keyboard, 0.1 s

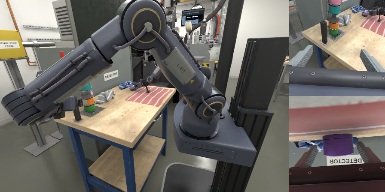R -116 396 1244, -77 41 49, -53 1 -85, 92. L -304 214 475, -16 39 91, 99 1 17, 110. Base. Camera 1247, -1 37 93, 100 3 0

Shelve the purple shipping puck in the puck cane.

R> f1
